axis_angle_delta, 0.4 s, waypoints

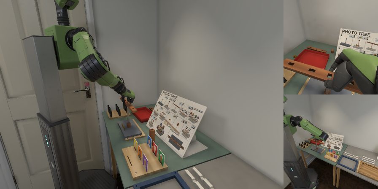R 296 -257 213, 16 43 -89, 89 -44 -6, 13, tips 15 26 124, 15 65 125, 6 45 63, -11 44 55. Base. Camera -355 -1025 558, 69 67 -28, 69 -73 -3

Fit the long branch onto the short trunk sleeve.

position: 0.0 0.0 -1.5; rotation: 0.30 -0.95 0.00 2.0; gripper: 0.0; thumb: 0.3 3.0 -1.2; index: 0.6 -3.0 -1.3; ring: 0.0 0.0 0.0
base: 0.0 0.0 0.0
